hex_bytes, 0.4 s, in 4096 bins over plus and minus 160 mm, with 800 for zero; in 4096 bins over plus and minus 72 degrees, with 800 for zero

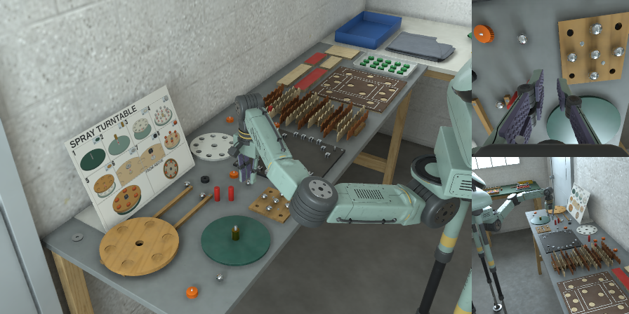R 34 898 1214, 1 100 0, 76 0 -65, 19. Base. Camera 992, 0 56 83, 100 1 0

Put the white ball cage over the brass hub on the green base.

A0C6CA7ED7FB801A22D7B800800800
